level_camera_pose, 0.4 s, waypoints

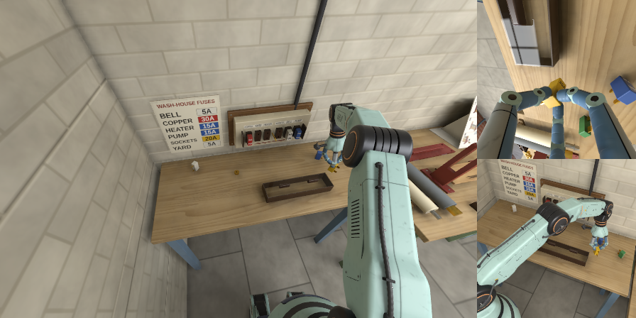R 452 625 531, 18 95 -24, 36 16 92, 13, tips 0 -17 145, 8 4 142, -14 11 145. Base. Head -3 48. Camera 1535, 0 75 67, 100 0 0
R613656383518595476536516592013t500500500i500500500m500500500 B500500500 E500500

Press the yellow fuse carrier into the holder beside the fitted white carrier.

R601649385514598486481517597010t500526484i478488482m527475475
